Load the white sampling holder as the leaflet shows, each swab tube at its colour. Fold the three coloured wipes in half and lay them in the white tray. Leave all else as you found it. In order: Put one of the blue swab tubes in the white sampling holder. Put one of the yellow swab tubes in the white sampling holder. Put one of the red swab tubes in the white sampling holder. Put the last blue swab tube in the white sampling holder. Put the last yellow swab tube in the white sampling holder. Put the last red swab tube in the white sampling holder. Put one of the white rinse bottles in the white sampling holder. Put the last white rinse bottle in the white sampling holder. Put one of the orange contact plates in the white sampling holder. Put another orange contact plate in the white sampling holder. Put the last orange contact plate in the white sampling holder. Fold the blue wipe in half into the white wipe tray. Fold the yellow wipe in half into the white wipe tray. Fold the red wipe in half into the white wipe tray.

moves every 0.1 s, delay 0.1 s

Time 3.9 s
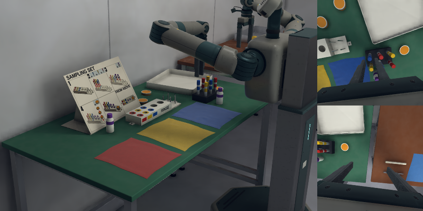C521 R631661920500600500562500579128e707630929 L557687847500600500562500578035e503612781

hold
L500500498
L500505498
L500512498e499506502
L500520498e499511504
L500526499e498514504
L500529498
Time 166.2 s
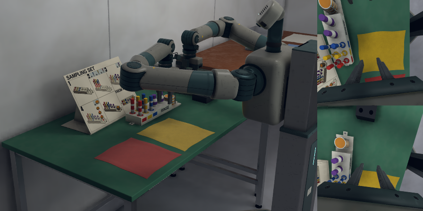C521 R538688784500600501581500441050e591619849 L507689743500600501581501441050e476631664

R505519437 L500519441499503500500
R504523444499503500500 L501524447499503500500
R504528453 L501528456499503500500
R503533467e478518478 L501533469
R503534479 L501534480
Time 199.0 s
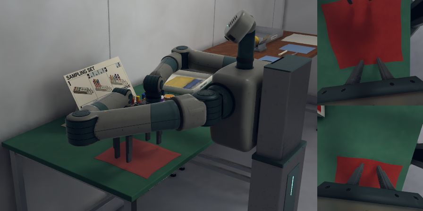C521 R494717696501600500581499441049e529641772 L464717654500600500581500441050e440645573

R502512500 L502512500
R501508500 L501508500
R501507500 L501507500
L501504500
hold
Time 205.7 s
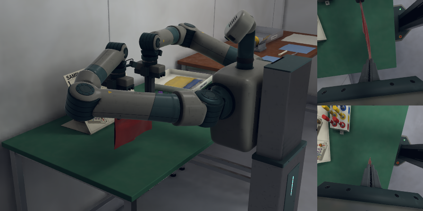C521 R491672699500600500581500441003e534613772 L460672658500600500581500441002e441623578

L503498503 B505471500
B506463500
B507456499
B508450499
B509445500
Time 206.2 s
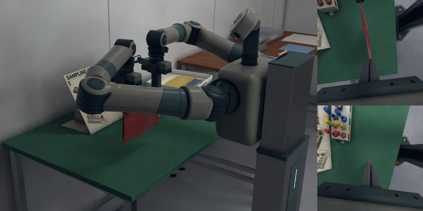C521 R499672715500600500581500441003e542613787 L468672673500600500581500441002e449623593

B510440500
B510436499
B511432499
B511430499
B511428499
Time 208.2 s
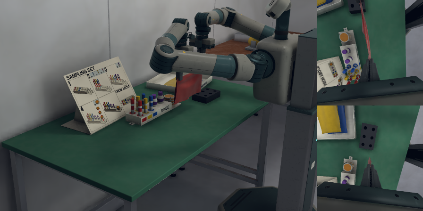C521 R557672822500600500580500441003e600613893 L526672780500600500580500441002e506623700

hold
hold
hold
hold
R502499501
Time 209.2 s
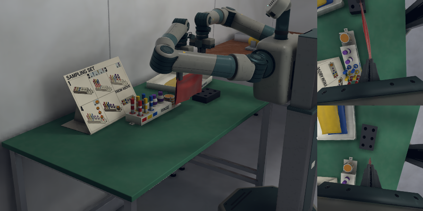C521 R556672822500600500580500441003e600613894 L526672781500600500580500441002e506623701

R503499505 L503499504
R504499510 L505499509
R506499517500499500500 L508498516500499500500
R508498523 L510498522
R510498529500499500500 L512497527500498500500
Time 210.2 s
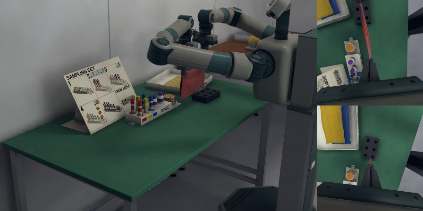C521 R562671841500600500582500443003e612615907 L533671799500600499582499443002e503619720

R518496554 L522496552501497501500e501488557
R518496554500497500500 L522496552501497500500e503491557
R517496555 L520497552501497500500e506493557
R515497555501497500500 L519498552e508494555
R511498556501498500500e540500520 L515498553501498501500
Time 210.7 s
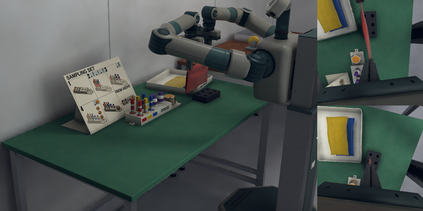C521 R570670864500600500584500446003e629618919 L542670821500600500584500446002e503614744

R507498556502498501500e539494517 L510498554501498502500
R501498556502498503500e535496514 L505498554502497503500
R497498556503497504500e529502512 L500499554503497504500
R492499556503498504500e523507510 L495500554503498504500
R489500555503498504500e518508508 L491500554503498505500
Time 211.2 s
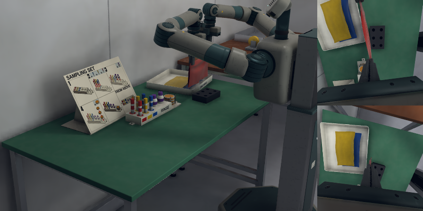C521 R571669888497600502586503449003e645618926 L545670844497600501586503449002e509611766

R486500555503498504500 L489500553503498505500
R486500555504498505500 L489500553504498505500
R486500555504498505500 L488500553504498505500
R486500554504498505500 L488501553504498505500
R484501552503498505500 L486502550504498505500
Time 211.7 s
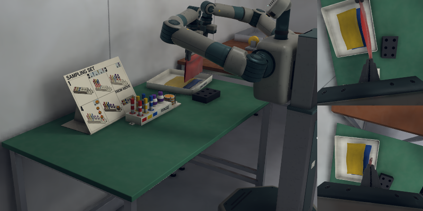C521 R566670912491599505587510452003e651621929 L541670867491600504587510452002e517612783

R482502548503499505500 L483503547504499505500
R479503541503499505500 L480504540503499505500e518504527
R476504535503499504500 L477504534503499505500
R474505529503499504500 L475505528503499505500
R473507525503499504500 L473506524503500504500
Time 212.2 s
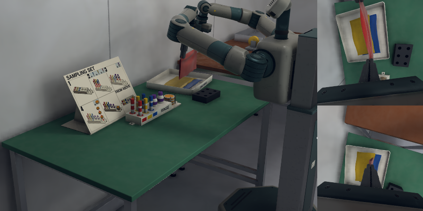C521 R558672931485599508587517454003e651624930 L534672886485599507587517454002e525613797

R471508520503500504500 L470508520503500504500
R469509518503500504500 L469509518502500504500
R469509516 L468510516502500504500
R468509515502500503500 L468510515502500504500
R468509514502500504500 L468510514
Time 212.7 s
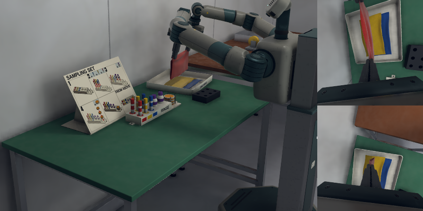C521 R545676941481598510587521455003e642626927 L522676895480598510586522455002e529617803

R468509515503500504500 L468510514502500503500
R468509515503500504500 L467509515503500504500e511510515
R468509515 L468509515
R469510514502500503500 L469509514502500504500
R471509513502500503500 L470509513502500503500
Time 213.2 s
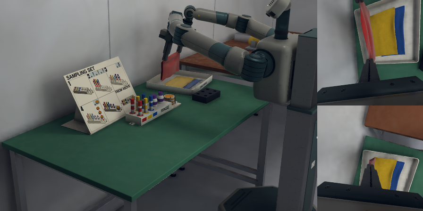C521 R532680948477597512586526455003e631629922 L508680902477597512585526455002e533621808

R474508512502500503500 L474508512502500504500
R478505510502500503500 L478506510
R483504507 L484505506
R489502504502500502500 L489503503501500502500
R494501501 L494501501
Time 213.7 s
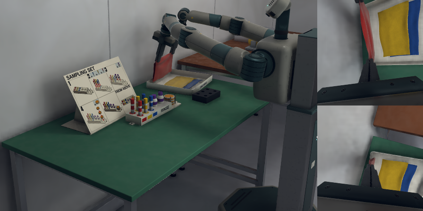C521 R522684953474596514585529456003e620631916 L498684907474596513585529455002e540626816

hold
L500499498
hold
hold
hold
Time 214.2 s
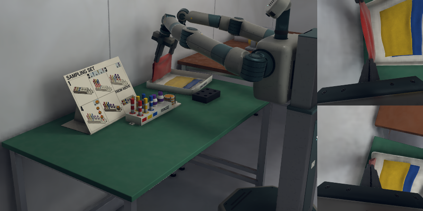C521 R520684953473595515585531456003e619631915 L497684908473595514584531456002e542627817

hold
R500498497 L501499495
R499498496500500501500
hold
hold
hold
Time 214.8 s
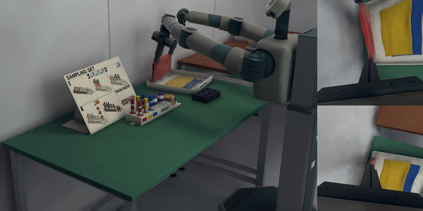C521 R520684953473595515584531456003e619631916 L496684907473595514584531456002e540627816

hold
R503502498501500501500 L503502496501500502500
R505506497501500503500 L505506495502500503500
R507511496502500504500 L507511494503500504500
R509513494502500505500 L508514493503500504500
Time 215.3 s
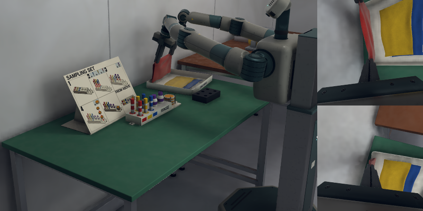C521 R521685953471594516584533456003e621632917 L497686907470594515583533456002e538627814

R510514493502500506500 L510515493503500505500e484505486
R510514493502500506500 L510515493503500505500e487503488
R511514493502500506500 L511514493503500505500
R511512493503500505500 L511513492503500505500
R512512492502500505500e521509511 L512512492502500504500
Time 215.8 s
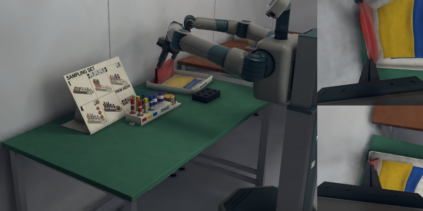C521 R525692951464591519581541458003e632637924 L501692905463591519581541458002e530627807

R513511492502499504500e521507509 L513511491502500504500
R514510492502499504500 L514510491502500504500
R515511492502500504500 L514512491502500504500
R514509492502500504500 L514509492502500503500
R514510491502500504500 L514509492502500503500
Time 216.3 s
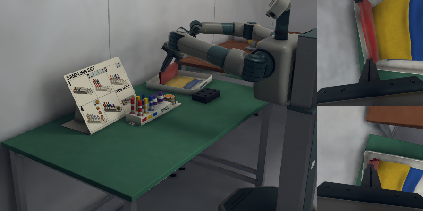C521 R530697948458588522578547460003e643640928 L507698902458588522578548459002e526628803

R514510491 L514511491501500503500
R514511492501500503500 L514511491501500503500
R513511492501500503500 L513512492501500503500
R514512492501500503500 L513511492502500503500
R513511492502500503500 L513512492502500503500
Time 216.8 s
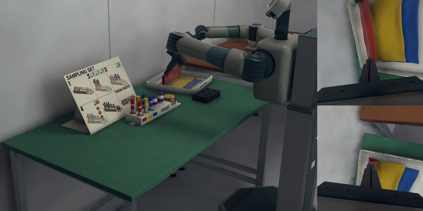C521 R536702945454585524576552460003e651643931 L512703899454586524576552460002e524629801

R514511492502500503500 L514512491502500503500e500502501
R514511492502500503500 L514512491501500503500e501503502
R514511492501500503500 L514511492501500503500
R514511492 L514511492
R514511492501500502500 L514512491
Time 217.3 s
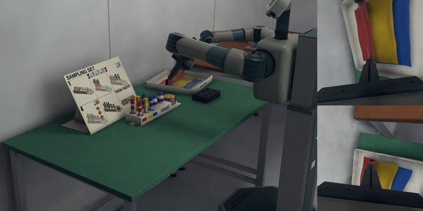C521 R541707942450583526573556462003e659647933 L518708896450583526573556461002e524630800

R514511492 L514511491501500501500
R514511491 L514511491
R515511491 L514510491
R514510492 L514510492
R512508493 L512508493
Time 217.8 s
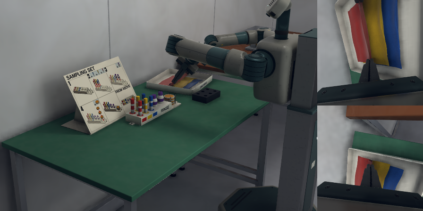C521 R548713938449582527573557462003e666650934 L524713892449582527573557462002e524633800

R509506494 L510507494
R506503496
R503501497
hold
hold
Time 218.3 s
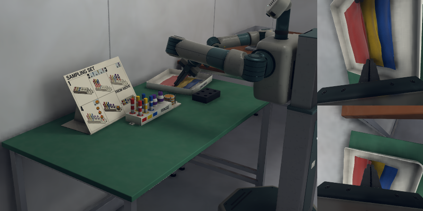C521 R550715937449582527573557462003e668651934 L527715891450582527573557462002e524634801

hold
hold
hold
L500499500
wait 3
R500499499500500500516 L500498499500500500516
hold
hold
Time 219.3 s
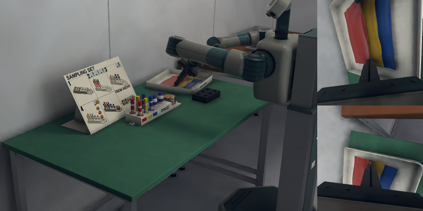C521 R550715937450582527573557462008e668651934 L527715892450582527573557462011e524634801

hold
R501498498 L501498498
R503494497 L503495497
R506490496 L505491496
R508486495 L507487495
R509485495 L509485495
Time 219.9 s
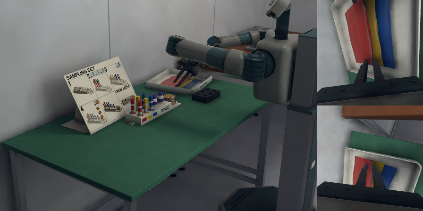C521 R551713937449582527573557462019e668651934 L528714891449582526573557462018e524634801

R508483495500500499500 L509484495499500499500
R508482495499500497506 L508482495499499498505
R507479495497500495500 L508480495497500495500e500486497
R508477495496500492503 L507477495496500492504
R507473495495500490500 L507473495495500490500
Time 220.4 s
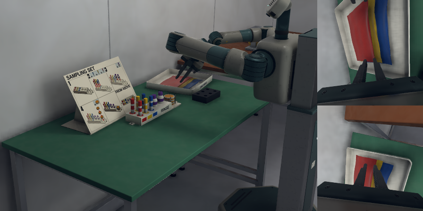C521 R555706935452584525575554461028e670647935 L531707889452584525575554461028e524629800

R507470495494500488504 L507470495494500488504
R507469495494500487500 L508469495494500487500
R507469495494500486500e478475496 L508469495494500487500
R507471495494500488500e478475495 L507471495494500488500
R506474495495500489504e480479495 L506475496495500489504
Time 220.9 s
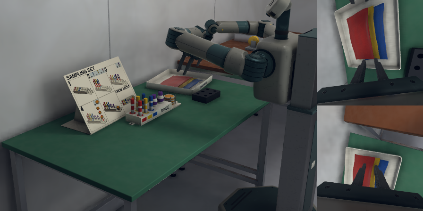C521 R558694934468593517582537457032e664638934 L534695888468593517582537457032e523623798

R505480496496500492500 L505481496496500492500
R503485496497500494500 L504485497497500494500
R502491498
hold
hold
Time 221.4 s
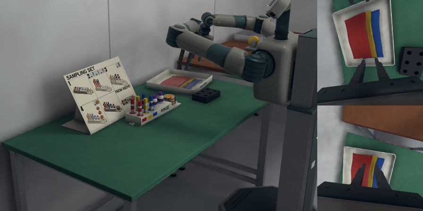C521 R559688932477597512585526455036e659632933 L536688887477597512586526455036e524621798

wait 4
R500499499
hold
hold
R505497495500500499506 L503496494500500499506
R511495490499500498520 L507494488499501498520
R520491483498501496500 L513490479498501497500e494494490
R527488478497502495518 L519488471497502495518e492492486
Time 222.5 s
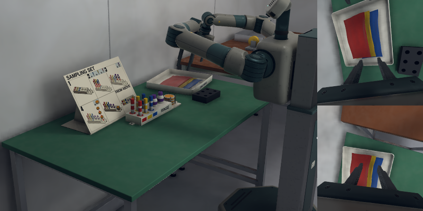C521 R561687931478597512586525455056e659631933 L537687885478597511586524454056e523620797

R535485472497503494500 L524485464497503494500
R539483469496503493519 L527484459496503493519
R542481467496503492500 L528482456496503492500
R543481466495503492518 L529482455495503492518
R543481466495503492500 L529482455495503492500e490492479
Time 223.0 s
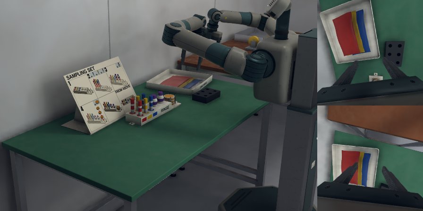C521 R576681919487599507586515450107e665628933 L547681870487599507586515450107e519616789

R542482466495503492512 L528482456495503492512e492491481
R539484469496503492500 L526483460495503493500
R533485473496503493506 L523485465496503493506
R525489479497502494500 L518489473497502495500
R518491485498502496500 L512492480497501496500
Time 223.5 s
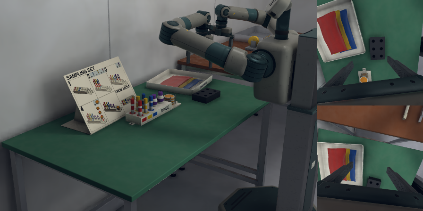C521 R592674907497600502584503446128e671624933 L558674853497600502584503446128e515612780

R511495490499501497500 L507495488498501498500
hold
hold
hold
hold
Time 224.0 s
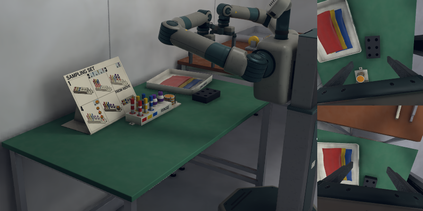C521 R595673904500600501584500445128e672623933 L560673850500600500584500445128e514612778

hold
hold
hold
hold
hold
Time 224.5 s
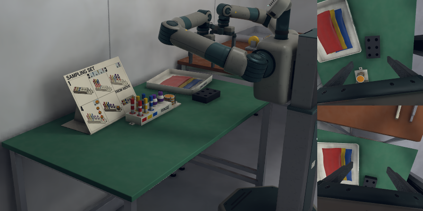C521 R595673904500600500584500445128e672623933 L560673850500600500584500445128e514612778

hold
hold
